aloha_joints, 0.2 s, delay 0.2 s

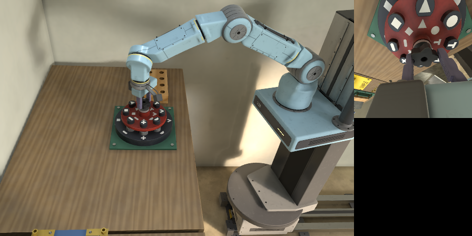R joints -1 56 -8 63 -12 73 21, 718 -38 129, 0 0 -100, -76 -65 0, 46. Torso joints 581. Camera 926 880 880, -28 -71 -65, -95 30 7
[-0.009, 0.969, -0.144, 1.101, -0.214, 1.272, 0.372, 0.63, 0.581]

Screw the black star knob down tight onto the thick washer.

[-0.086, 1.011, -0.384, 1.060, -0.022, 1.335, 1.156, 0.51, 0.581]
